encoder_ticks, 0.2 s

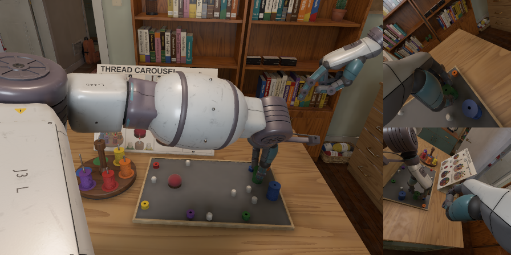R joints 131 53 -74 86 111 -78 -32, 802 -261 251, 0 0 -100, 39 92 0, 0, tips 44 96 117, 40 136 150, 8 50 80. L joints 139 28 -106 111 59 -65 79, 740 -66 54, 0 0 -100, -97 26 0, 23, tips 22 -36 153, 34 -78 155, 9 -79 155. Torso joints 280. Camera 181 204 530, 86 -10 -50, -10 -99 3
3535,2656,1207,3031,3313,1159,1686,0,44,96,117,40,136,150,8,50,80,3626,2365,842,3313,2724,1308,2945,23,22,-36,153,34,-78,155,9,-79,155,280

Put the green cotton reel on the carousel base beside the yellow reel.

3536,2657,1207,3032,3313,1159,1687,0,44,96,117,40,136,149,8,49,80,3635,2370,850,3315,2737,1304,2936,8,22,-48,150,33,-72,153,9,-73,153,280
